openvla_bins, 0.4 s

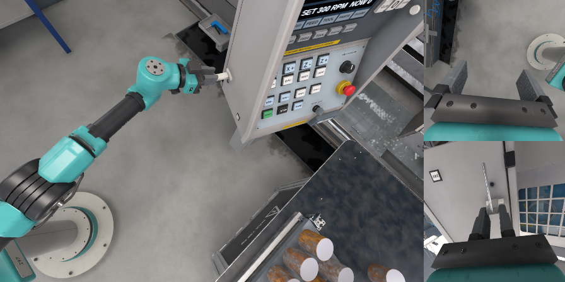R -2 -211 661, 86 -15 48, -32 -91 28, 20. L -607 -158 433, 38 27 89, -60 80 1, 94. Camera 1640, 9 -32 -94

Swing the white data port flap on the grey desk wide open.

128 128 127 128 129 127 46 128 128 128 128 128 128 255
